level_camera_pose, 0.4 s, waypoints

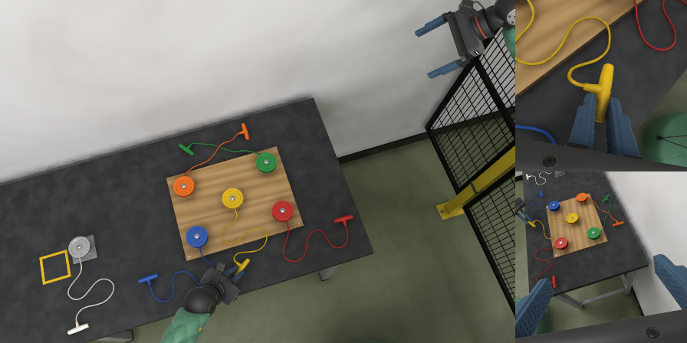R 389 1018 698, -75 66 -8, -16 -6 99, 110. L -114 1476 227, 42 74 52, 77 0 -63, 13. Camera 1541, -3 93 35, 100 3 0
R597754424425566492484494599110 L472869307542574552577500437013

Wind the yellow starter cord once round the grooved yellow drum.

L475843307540574553580500440000
